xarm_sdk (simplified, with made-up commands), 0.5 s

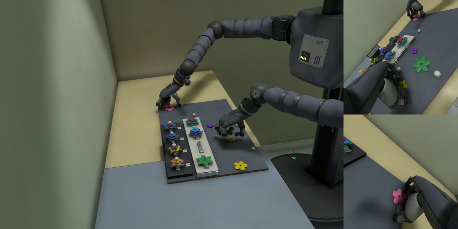R 629 -347 5, 0 0 -100, 95 -30 0, 26, tips 16 18 107, 16 75 107, 6 43 74, -10 40 66, -21 39 59. L 527 25 22, 0 0 -100, -80 60 0, 19, tips 17 -23 106, 17 -70 108, 6 -44 74, -10 -40 66, -21 -39 60. Camera 1059 810 667, -31 -82 -49, -91 40 -9
right.set_servo_cartesian([628.7, -347.3, 4.7, 180.0, -0.2, 72.5])
right.set_gripper_position(232)
right.move_thumb(16.1, 18.1, 106.6)
right.move_index(16.3, 75.2, 107.3)
right.move_middle(6.2, 43.4, 74.1)
right.move_ring(-9.7, 39.9, 65.9)
right.move_little(-21.1, 38.9, 59.5)
left.set_servo_cartesian([526.8, 25.0, 21.6, 179.8, -0.1, -126.9])
left.set_gripper_position(166)
left.move_thumb(16.9, -23.2, 106.4)
left.move_index(16.8, -70.3, 107.5)
left.move_middle(6.1, -43.6, 74.1)
left.move_ring(-9.6, -39.9, 65.5)
left.move_little(-21.4, -38.7, 59.6)

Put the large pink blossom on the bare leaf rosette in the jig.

right.set_servo_cartesian([628.6, -347.4, 3.7, 180.1, -0.1, 72.6])
right.set_gripper_position(235)
right.move_thumb(16.1, 18.0, 106.7)
right.move_index(16.2, 74.6, 107.5)
right.move_middle(6.2, 43.4, 74.2)
right.move_ring(-9.7, 39.8, 65.8)
right.move_little(-20.9, 38.8, 59.5)
left.set_servo_cartesian([527.1, 25.0, 3.7, 179.8, -0.1, -126.9])
left.set_gripper_position(170)
left.move_thumb(17.0, -22.6, 106.3)
left.move_index(16.7, -71.0, 107.5)
left.move_middle(6.1, -43.7, 74.0)
left.move_ring(-9.6, -39.9, 65.6)
left.move_little(-21.3, -38.7, 59.7)
